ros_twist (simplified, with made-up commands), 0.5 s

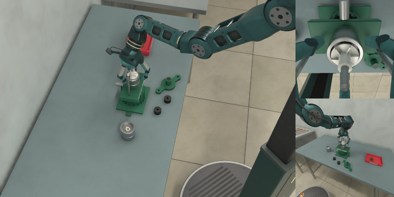R 521 227 163, 0 0 -100, 20 -98 0, 73, tips 0 -45 152, 38 22 152, -39 22 152. Base. Camera -369 773 1363, 50 -35 -79, -57 -82 0

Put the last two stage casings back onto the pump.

twist: {linear: {x: -0.014, y: 0.013, z: 0.199}, angular: {x: -0.01, y: 0.00, z: -0.26}}
gripper: {position: 0.074}
thumb: {thumb_x: 0.000, thumb_y: 0.000, thumb_z: 0.000}
index: {index_x: 0.000, index_y: 0.000, index_z: 0.000}
middle: {middle_x: 0.000, middle_y: 0.000, middle_z: 0.000}
cmd_vel: {linear: {x: 0.000, y: 0.000}, angular: {z: 0.000}}
